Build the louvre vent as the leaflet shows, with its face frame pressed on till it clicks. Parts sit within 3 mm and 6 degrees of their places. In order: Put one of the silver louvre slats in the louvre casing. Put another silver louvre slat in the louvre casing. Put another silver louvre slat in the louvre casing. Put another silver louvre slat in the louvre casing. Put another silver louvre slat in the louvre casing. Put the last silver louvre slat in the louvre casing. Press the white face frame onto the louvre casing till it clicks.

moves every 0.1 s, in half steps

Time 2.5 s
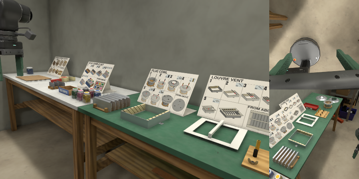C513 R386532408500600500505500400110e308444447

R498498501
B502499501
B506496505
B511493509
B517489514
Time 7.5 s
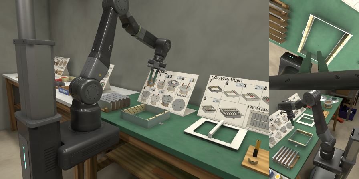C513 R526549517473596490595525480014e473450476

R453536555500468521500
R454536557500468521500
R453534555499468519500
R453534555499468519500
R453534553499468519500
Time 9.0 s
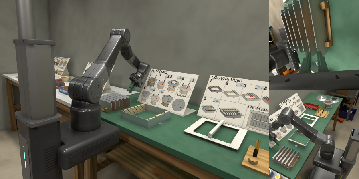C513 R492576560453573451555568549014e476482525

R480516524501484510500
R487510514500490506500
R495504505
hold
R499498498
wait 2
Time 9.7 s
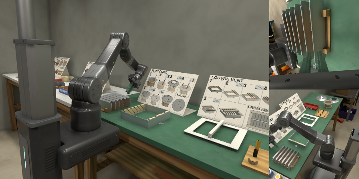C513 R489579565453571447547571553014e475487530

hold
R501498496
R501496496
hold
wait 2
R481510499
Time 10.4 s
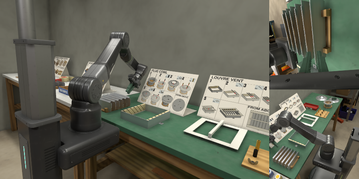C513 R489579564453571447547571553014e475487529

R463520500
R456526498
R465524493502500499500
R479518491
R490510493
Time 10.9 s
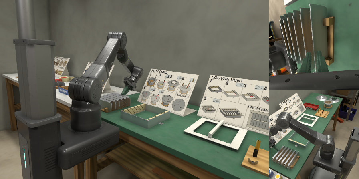C513 R480585564453571447547570553014e471487531

R496504495
hold
hold
R499498498500500500486
hold
hold
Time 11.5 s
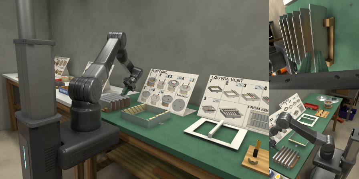C513 R480585564453571447547570553008e470487531

hold
hold
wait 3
R501482498
R501464496
R501440496
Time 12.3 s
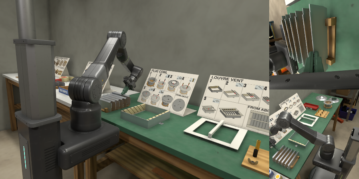C513 R480582564453571447547570553001e470485529

R504424491502500499500
R514414475507500494500
R527418455510500491500
R541444432517500487500
R553474416520500482500
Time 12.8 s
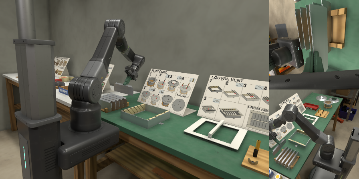C513 R485563555458578453552563558001e468469515

R557496409521500479500
R557506409523498479500
R557510409523498479500
R559508408523500479500
R559508408523500479500
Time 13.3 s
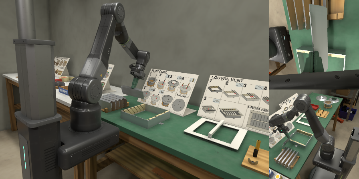C513 R501564531474592471561539569001e467454492

R559508408523500479500
R557508409523500479500
R557508409523498479500
R560512410525498478500
R559518417523500479500
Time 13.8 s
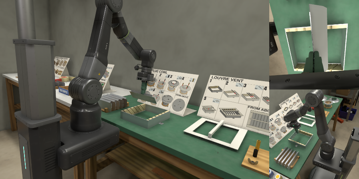C513 R515567509490599490565514574001e465447472

R547532445516500483500
R531544479508500491500
R519544501
R510532505499500498500
R503514503
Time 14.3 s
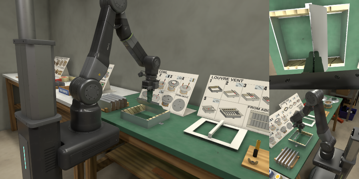C513 R524577500500600500566500575001e471448472

hold
hold
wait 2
R498500501
R499500502
hold
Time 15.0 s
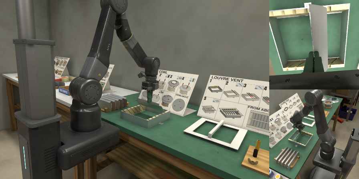C513 R524577501500600500566500575001e471448473

hold
R498498499
hold
R501502502
R504510507502502499500
R509518510
R510520512
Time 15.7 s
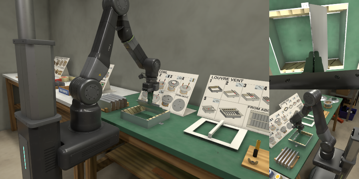C513 R526580502500600501567499575001e473449475

R513522517
R519528522
R522534525
R522536527
R519530522
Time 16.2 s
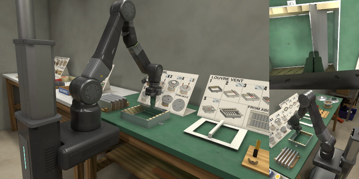C513 R531588508500600500567499575001e481455483

R513520515
R506508507
R501502502
hold
hold
R498498499500500500515
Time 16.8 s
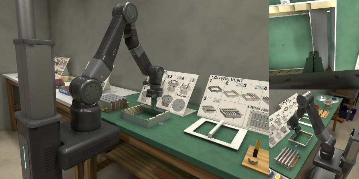C513 R533591510500600501567499575001e484457486

R498498499500500500513
hold
hold
hold
hold
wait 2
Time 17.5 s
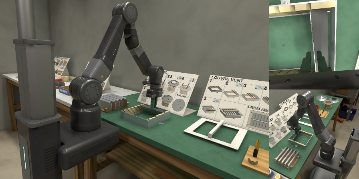C513 R533591510500600500567499575014e484457486

R498480501
R493462504499500502500
R473454520492500509500
R449460541484500515500
R430474562476500519500
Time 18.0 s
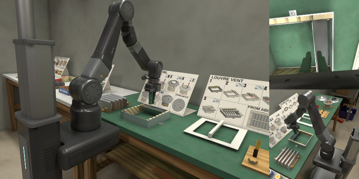C513 R527582515495600495566508574014e478455485

R418488571473500522500
R414496577472500525500
R414500577472500527500
R414500577472500527500
R413498575472500527500
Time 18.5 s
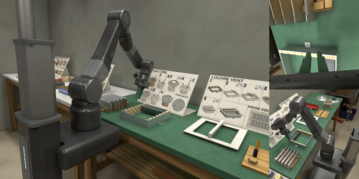C513 R506581535474592470561540568014e475463504

R411498575472500527500
R415498574472500527500
R427498566476500524500
R440498552480502518500
R458498535487502514500
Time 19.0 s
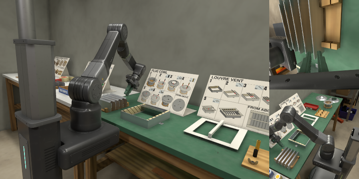C513 R485580554456575450550566556014e472477522

R473498522492500509500
R486500510495500505500
hold
hold
hold
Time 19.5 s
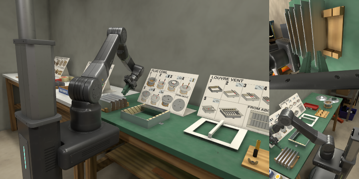C513 R482580557453571447547571553014e471481526

hold
hold
R501498498
hold
R501498496
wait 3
R484508502
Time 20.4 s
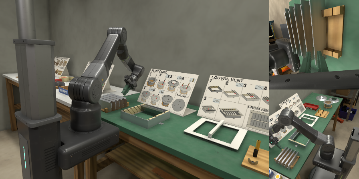C513 R482580557453571447547571553014e471480525

R467516507
R461520503
R470518496
R481514493
R492508494
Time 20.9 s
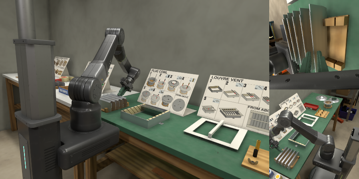C513 R474585557453571447547571553014e468481527

hold
R499500496
R499498498500500500486
R499498498
hold
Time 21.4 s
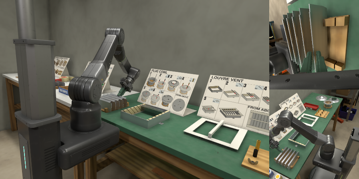C513 R474585557453571447547571553010e468481528

hold
hold
hold
R499482498
R501464498
R501440496502500499500
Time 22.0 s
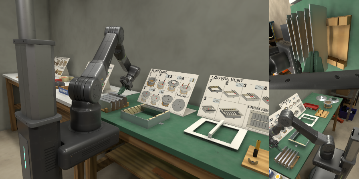C513 R474581557453571447547571553001e467480526

R504426491
R514414475507500496500
R527418457512500490500
R541442432516500485500
R553476416520500482500
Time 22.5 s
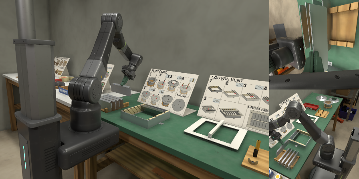C513 R481563546459580455553560559001e465464510

R560496410522500481500
R559506408523500479500
R559508408523500479500
R559508408523500479500
R560508410523498479500
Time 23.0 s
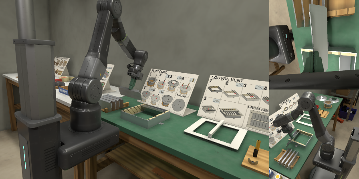C513 R497565522475593474562536570001e464451487

R559508408523498477500
R559508408523500477500
R560510410523500479500
R562512412523500479500
R560518418521500479500
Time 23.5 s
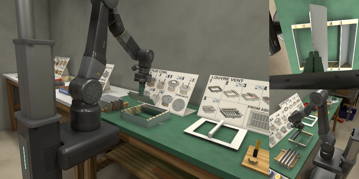C513 R513568498494600495566508574001e461445467

R547534447516500485500
R533546478510500491500
R520542498
R510530505
R503516503
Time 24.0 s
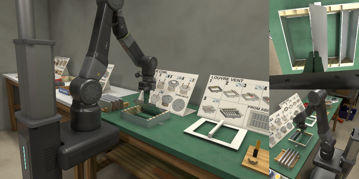C513 R519577494499600501567500575001e467446468

R500504500499500498500
hold
R498498501
R499500502
R502506508
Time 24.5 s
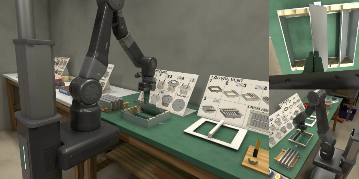C513 R519578495500600500567500575001e467446469

R506514513
R511518516
R513520515
R516526520
R520532526
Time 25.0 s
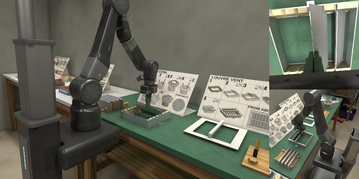C513 R523584499500600500567500575001e473449475

R522534527
R522532525
R516524518
R509514510
R503504503
